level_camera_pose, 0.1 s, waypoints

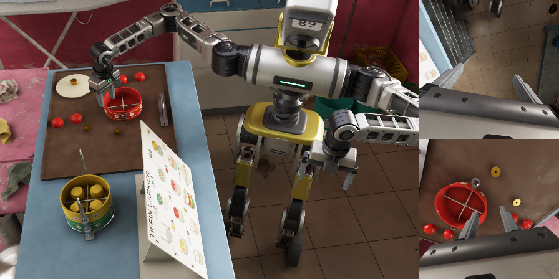R -352 1074 1211, -6 100 3, -55 -1 -84, 47. L 338 924 732, 0 100 0, 97 0 -26, 110. Base. Camera 1189, 2 73 69, 100 -3 0
R412768553494600503445499416047 L584731433500600500597500474110 B500500500

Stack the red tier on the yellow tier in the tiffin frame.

R421776570495600503445500416047
